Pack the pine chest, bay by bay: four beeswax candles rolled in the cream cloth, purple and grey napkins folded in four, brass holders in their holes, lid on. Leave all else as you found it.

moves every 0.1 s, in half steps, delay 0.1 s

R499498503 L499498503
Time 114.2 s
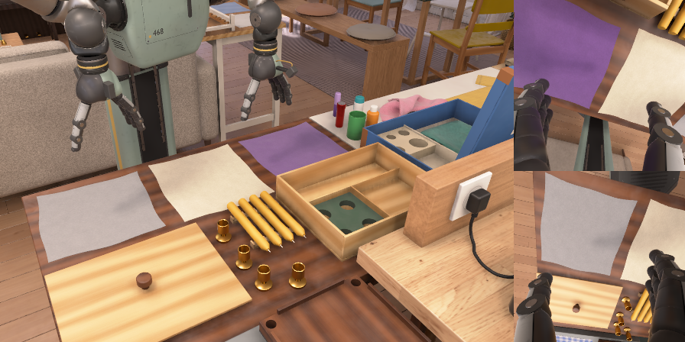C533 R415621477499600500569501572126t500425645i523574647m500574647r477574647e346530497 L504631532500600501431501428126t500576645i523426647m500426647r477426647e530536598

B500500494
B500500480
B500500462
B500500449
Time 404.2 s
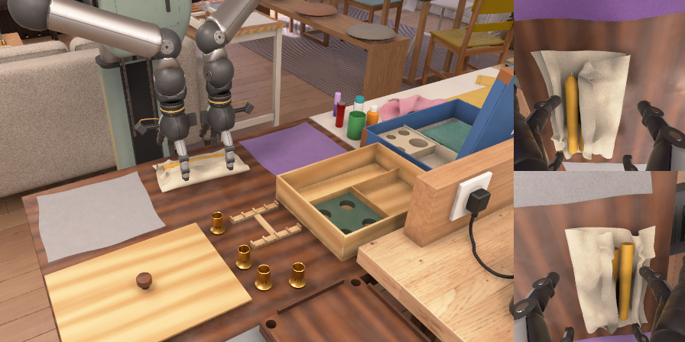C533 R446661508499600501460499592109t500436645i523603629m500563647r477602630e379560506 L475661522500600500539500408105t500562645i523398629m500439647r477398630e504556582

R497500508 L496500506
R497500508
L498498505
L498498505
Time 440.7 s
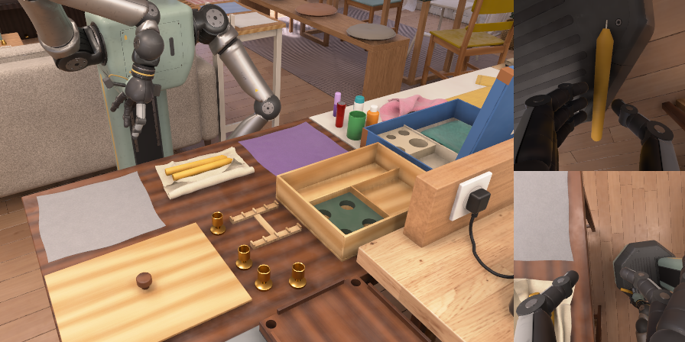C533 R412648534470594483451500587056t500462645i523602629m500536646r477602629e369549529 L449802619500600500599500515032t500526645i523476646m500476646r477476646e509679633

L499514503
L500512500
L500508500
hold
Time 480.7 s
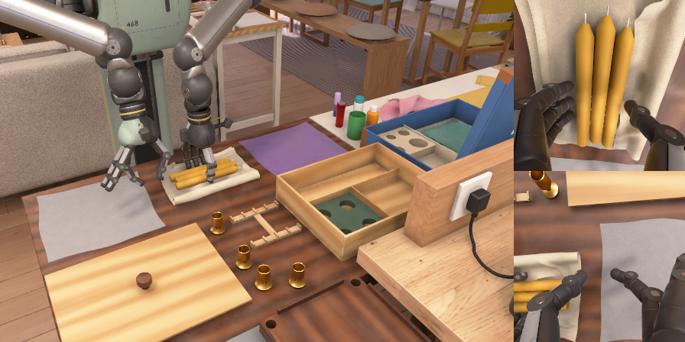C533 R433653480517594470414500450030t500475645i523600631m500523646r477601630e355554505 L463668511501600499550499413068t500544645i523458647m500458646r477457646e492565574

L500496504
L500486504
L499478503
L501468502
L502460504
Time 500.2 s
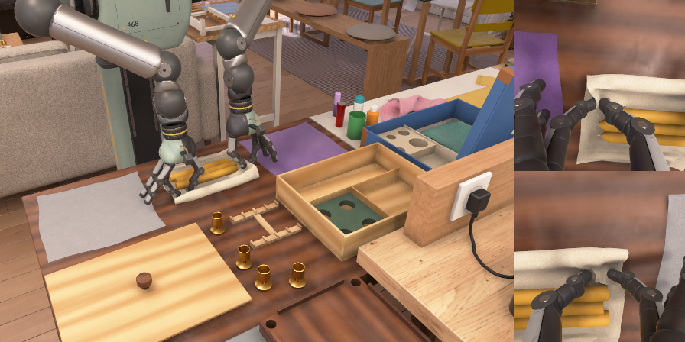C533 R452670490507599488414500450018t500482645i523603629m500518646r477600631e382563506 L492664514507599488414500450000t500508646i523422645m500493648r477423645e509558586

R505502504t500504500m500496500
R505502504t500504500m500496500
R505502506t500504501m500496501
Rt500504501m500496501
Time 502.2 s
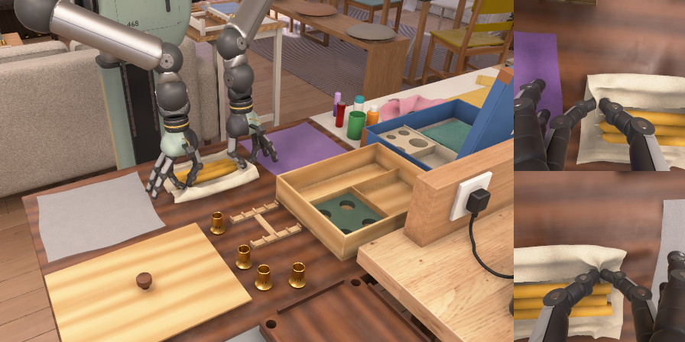C533 R453665491507599488413500450000t500492646i523590639m500508647r477590639e382561506 L492664514507599488414500450000t500508646i523422645m500493648r477423645e509558586

Ri500493504
Ri500493504r500498501
Ri500494503r500502499
hold
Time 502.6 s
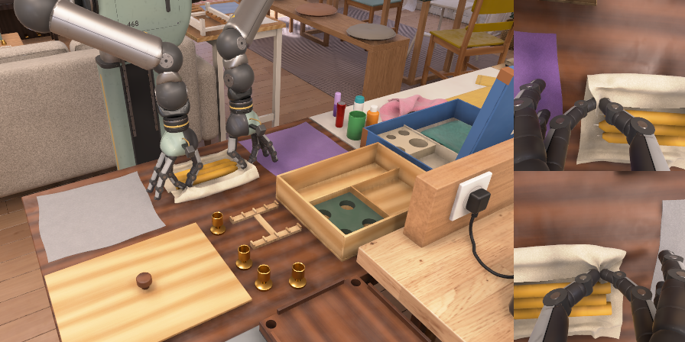C533 R453665491507599488413500450000t500492646i523582643m500508647r477586642e382561506 L492664514507599488414500450000t500508646i523422645m500493648r477423645e509558586

R499496503r500500499
R498494501i500498500r500500499 L501494502
R498492501r500499500 L502490504
R496490502r500495502 L502488504
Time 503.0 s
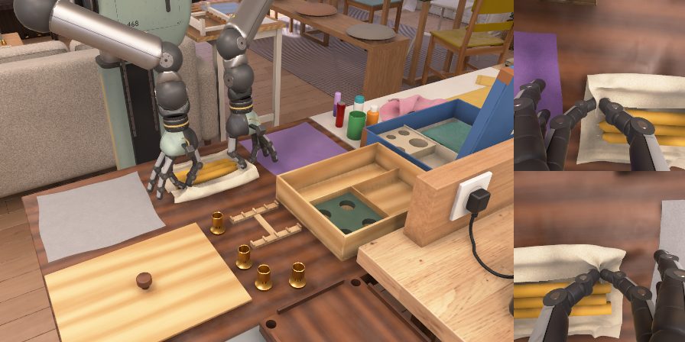C533 R453664491507599488413500450000t500492646i523578645m500508647r477586641e382561506 L492664514507599488414500450000t500508646i523422645m500493648r477423645e509558586

R496488502r500493504 L500490504
R496488500 L501490502
R498492501r500495502 L501490502
R498494501
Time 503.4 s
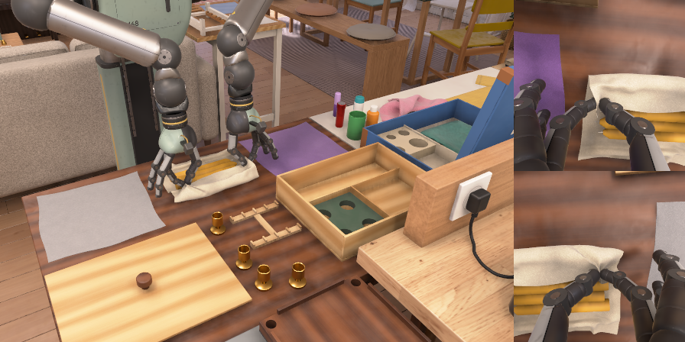C533 R452662490507599488413500450000t500492646i523577645m500508647r477581644e381559506 L492662515507599488414500450000t500508646i523422645m500493648r477423645e510556586

L499496503
hold
hold
hold
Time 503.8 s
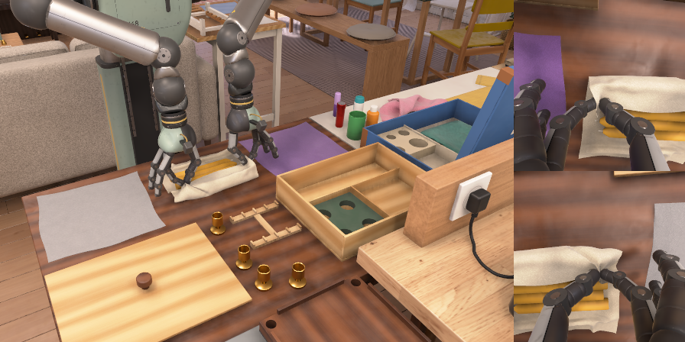C533 R452662490507599488413500450000t500492646i523577645m500508647r477578645e380559506 L492661514507599488414500450000t500508646i523422645m500493648r477423645e510556586

hold
hold
R498498505
L498498505
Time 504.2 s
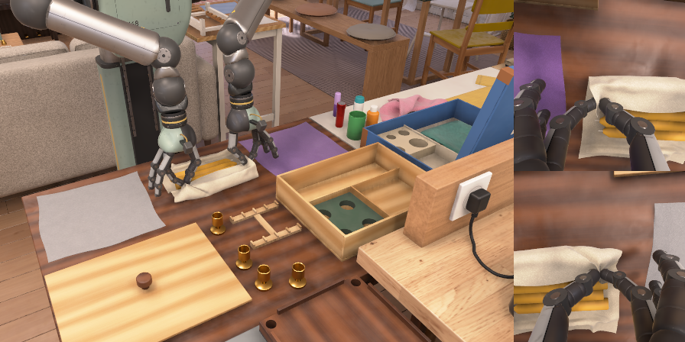C533 R452662490507599488413500450000t500492646i523577645m500508647r477578645e380559506 L492661514507599488414500450000t500508646i523422645m500493648r477423645e510556586

R496498506 L497498508
R496498509 L496498511
R495498512 L495498512
R493498513 L495498512
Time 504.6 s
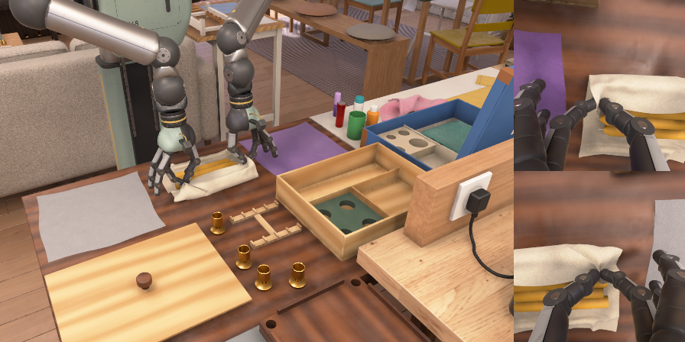C533 R451662491507599488413500450000t500492646i523577645m500508647r477578645e380559506 L492661516507599488414500450000t500508646i523422645m500493648r477423645e510556587

R491498513 L493498513
R492498511 L493500513
R492498511 L493500513
R493498513 L493498513
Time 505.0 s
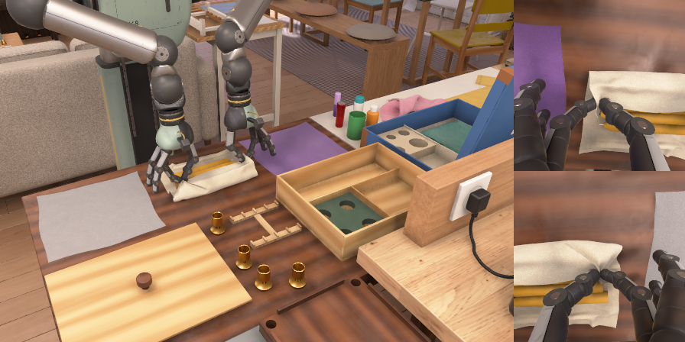C533 R450662494507599488414500450000t500492646i523577645m500508647r477578645e378559506 L490661518507599488414500450000t500508646i523422645m500493648r477423645e511555588

R493498513 L493498513
R493498513 L495498512
R493498513 L493498513
R493498513 L493498513
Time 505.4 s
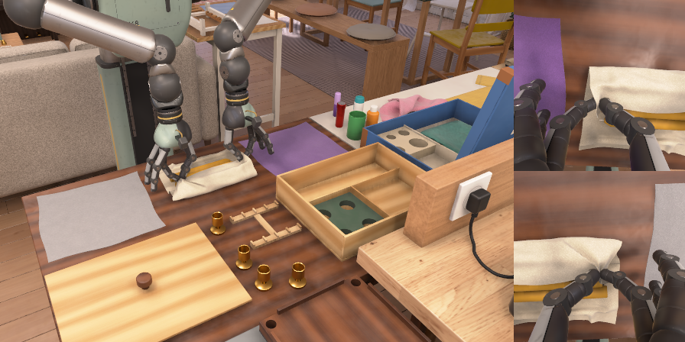C533 R448662496507599488414500450000t500492646i523577645m500508647r477578645e377559506 L489661520507599488414500450000t500508646i523422645m500493648r477423645e512555589

R493498513 L494500514
R493498513 L494500514
R493498513 L493498513
R494498514 L495498512
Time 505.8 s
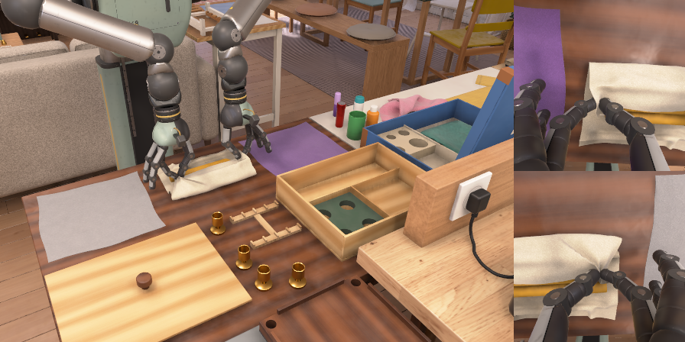C533 R447662498507599488413500450000t500492646i523577645m500508647r477578645e376558505 L487661522507599488413500450000t500508646i523422645m500493648r477423645e513555590

R493498513 L496498513
R493498513 L496498513
R493498513 L493498513
R493498513 L493500513
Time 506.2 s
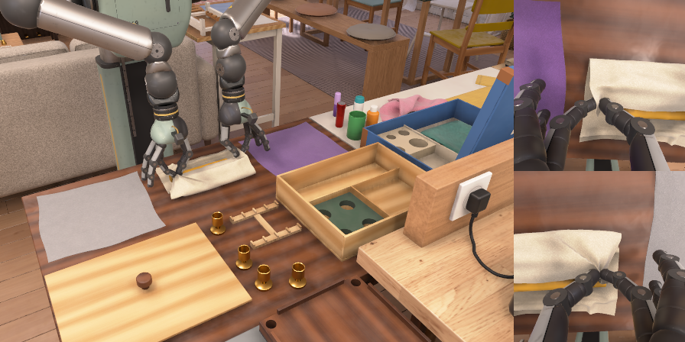C533 R445662500507599488413500450000t500492646i523577645m500508647r477578645e375558505 L486661525507599488414500450000t500508646i523422645m500493648r477423645e514554590

R493498513 L495498512
R494498510 L496498509
R496498506 L497498508
R498498505 L498500505
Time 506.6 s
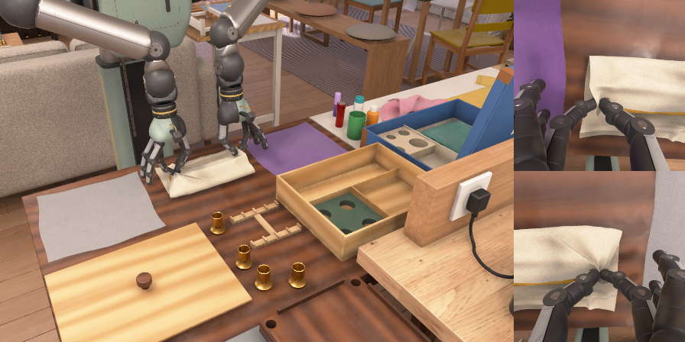C533 R444662503507599488414500450000t500492646i523577645m500508647r477578645e374558505 L485661527507599488414500450000t500508646i523422645m500493648r477423645e514554591

hold
L499498503
hold
hold
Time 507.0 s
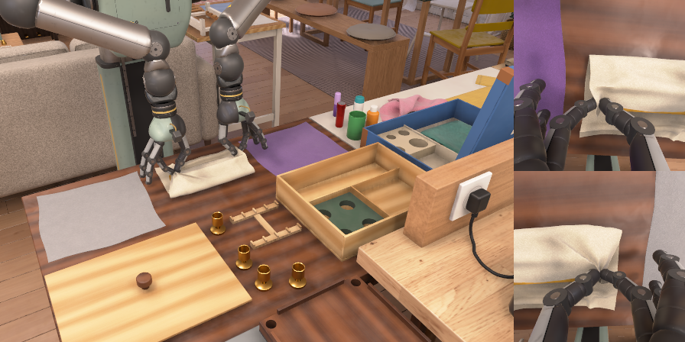C533 R444662503507599488414500450000t500492646i523577645m500508647r477578645e374558505 L485661527507599488413500450000t500508646i523422645m500493648r477423645e515554591

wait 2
R499500503
R497500504 L499500503
L498500505
R496500506 L496500506
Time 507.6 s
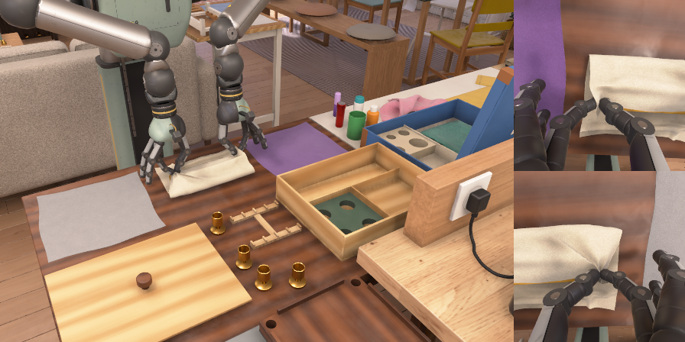C533 R444662503507599488414500450000t500492646i523577645m500508647r477578645e374558505 L485661527507599488414500450000t500508646i523422645m500493648r477423645e515554591

R495500507 L496500506
R495500507 L497502508
R495500507 L496502509
R495500507 L496502509
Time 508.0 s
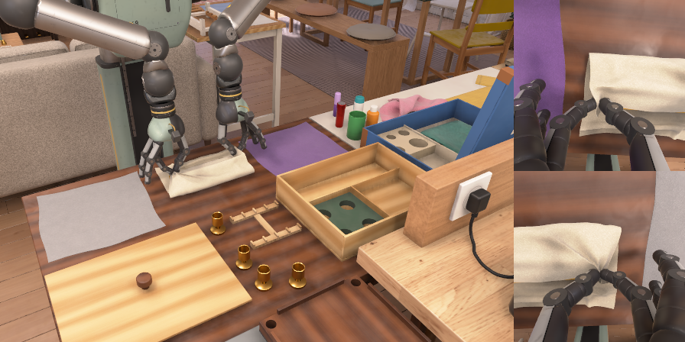C533 R443662504507599488414500450000t500492646i523577645m500508647r477578645e373558505 L484662528507599488413500450000t500508646i523422645m500493648r477423645e515554591

R495500507 L497500508
R496500506 L498500505
R498500505
R497500504 L499500503
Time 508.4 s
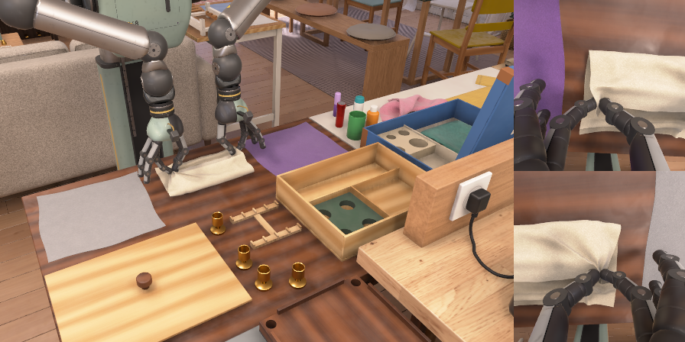C533 R442663505507599488414500450000t500492646i523577645m500508647r477578645e372559505 L484662529507599488414500450000t500508646i523422645m500493648r477423645e515554591

hold
hold
L499498503
hold
hold
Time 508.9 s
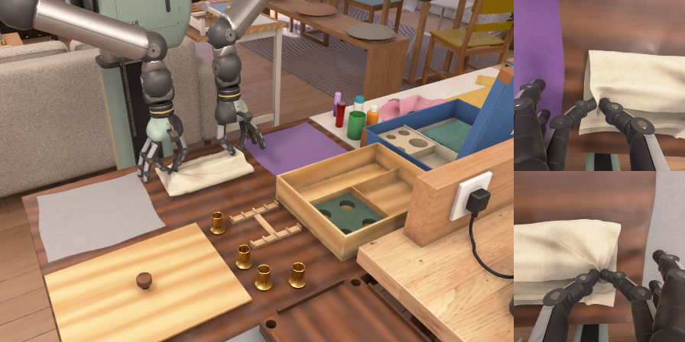C533 R442663505507599488414500450000t500492646i523577645m500508647r477578645e372559505 L483663529507599488414500450000t500508646i523422645m500493648r477423645e515555591

Ri500501500 Lt500485492r500499500
Rt500507495i500506498m500487493r500506497 Lt500493495i500494497m500514491r500493497
Rt500492498i500514493m500504498r500517491 Lt500508498i500483491m500496497r500486492
Rt500483500i500521487m500516500r500520488 Lt500518499i500480488m500483498r500483490
Rt500481500m500519500r500517489 Lt500520500i500482488m500480499r500486491
Ri500512491m500516501r500511491 Li500489491m500483501r500489492
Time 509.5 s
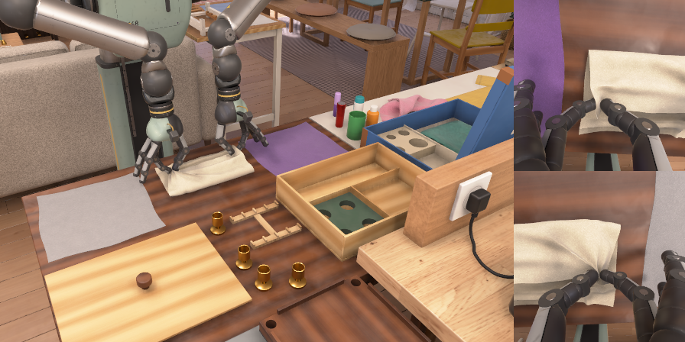C533 R442663505507599488414500450001t500489644i523586641m500508645r477588640e372559505 L483663529507599488413500450000t500510644i523412640m500492646r477414641e515555591

Rt500492500i500507495m500507500 Lt500508500m500492500r500491493
Rt500497500 L499498503m500498500
hold
Rr500502498 Li500497498
